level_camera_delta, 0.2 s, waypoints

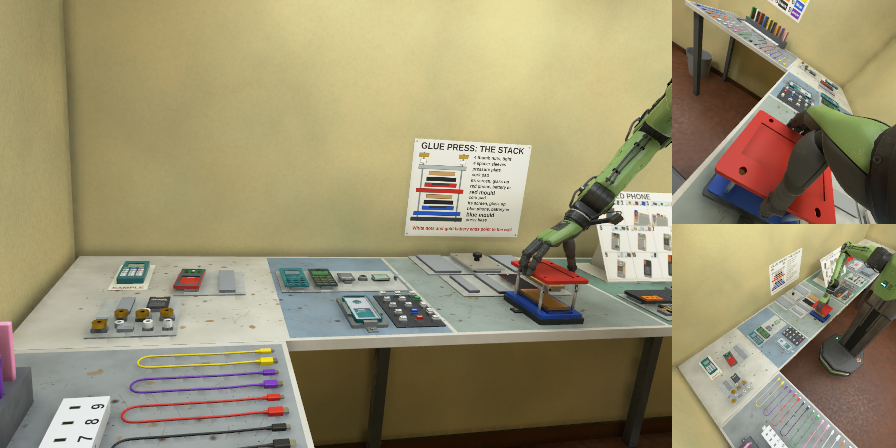R 567 374 1206, -4 100 -7, -97 -5 -22, 96, tips 14 -15 121, 22 112 121, 4 111 123, -12 111 119. Base. Camera 478, 2 23 97, 100 -7 0

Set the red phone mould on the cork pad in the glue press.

R500502499t499524504i500481506m500491501r500494502 B500500500
